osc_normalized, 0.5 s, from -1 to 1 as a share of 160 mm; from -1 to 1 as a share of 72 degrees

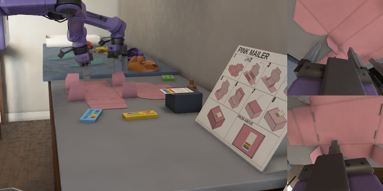R 455 11 67, 20 10 -98, 8 -99 -9, 0. L 621 87 86, 2 -8 -100, -78 -62 3, 90. Base. Camera 227 -1653 401, 28 93 -24, 96 -29 1

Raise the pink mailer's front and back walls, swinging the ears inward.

[-0.568, 0.447, -0.083, -0.043, -0.093, 0.033, 1.00, 0.007, 0.035, -0.187, 0.054, -0.022, -0.425, -0.91, 0.000, 0.000, 0.000]
